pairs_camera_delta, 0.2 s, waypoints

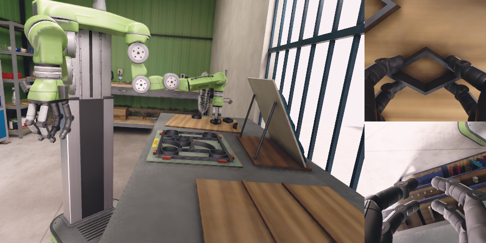R -349 36 614, -7 97 21, 28 -19 94, 17, tips 18 -16 147, 18 17 147, -18 16 146, -18 -16 146. L 213 -9 1456, -7 97 22, -14 21 -97, 54, tips 20 34 146, 18 -35 146, -18 -35 146, -18 35 146. Base. Camera 314, 7 -98 -21

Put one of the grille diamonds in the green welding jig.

R: position x=+0 y=+0 z=+0 rotation rx=+0.0 ry=+0.0 rz=-0.1 grip=-1 thumb thumb_x=+0 thumb_y=+0 thumb_z=+0 index index_x=+0 index_y=+0 index_z=+0 middle middle_x=+0 middle_y=+0 middle_z=+0 ring ring_x=+0 ring_y=+0 ring_z=+0 | L: position x=+0 y=-15 z=-9 rotation rx=+0.3 ry=+0.6 rz=-0.2 grip=-15 thumb thumb_x=-2 thumb_y=-19 thumb_z=-5 index index_x=+1 index_y=+32 index_z=-10 middle middle_x=+1 middle_y=+31 middle_z=-9 ring ring_x=+1 ring_y=-32 ring_z=-10 | base forward=+0 left=+0 turn_left=+0.0
